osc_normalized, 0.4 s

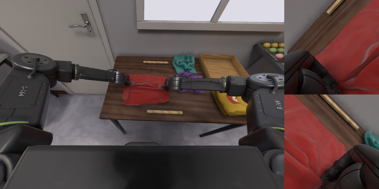R 529 -173 773, 1 0 -100, 100 -9 1, 0, tips 14 32 104, 21 41 105, 4 40 105, -11 38 102, -23 40 92. L 567 109 773, 1 1 -100, -99 12 -1, 0, tips 12 -29 104, 15 -41 105, 5 -41 105, -10 -39 103, -23 -40 92. Base. Head 0 58. Camera 122 0 1336, 53 0 -85, 0 -100 0

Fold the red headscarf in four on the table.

[0.000, -0.007, 0.239, -0.013, -0.026, 0.001, 1.00, 0.000, 0.000, 0.000, 0.000, 0.000, 0.000, -0.001, -0.006, 0.000, 0.000, 0.000, 0.000, 0.000, 0.000, 0.000, 0.000, 0.010, 0.202, -0.013, -0.026, 0.000, 1.00, 0.000, 0.000, 0.000, 0.000, 0.000, 0.000, 0.000, 0.000, 0.000, 0.000, 0.000, 0.000, 0.000, 0.000, 0.000, 0.000, 0.000, 0.000, 0.000, 0.000]
